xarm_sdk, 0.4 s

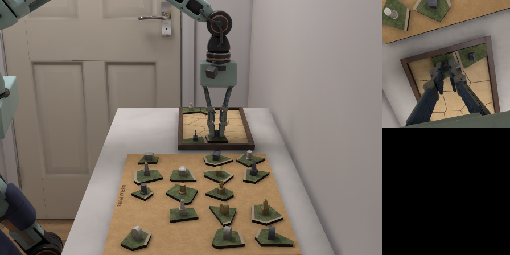R 627 5 49, -2 -11 -99, -99 15 1, 12. Base. Camera 331 -1270 553, 16 92 -36, 99 -17 1
arm.set_servo_cartesian([627.1, 5.0, 48.9, 179.7, -6.3, -98.8])
arm.set_gripper_position(72)
base.move(0.0, 0.0, 0.0)

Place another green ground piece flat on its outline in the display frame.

arm.set_servo_cartesian([625.3, 3.9, 43.8, 179.7, -6.3, -98.8])
arm.set_gripper_position(49)
base.move(-0.1, -0.2, 0.0)
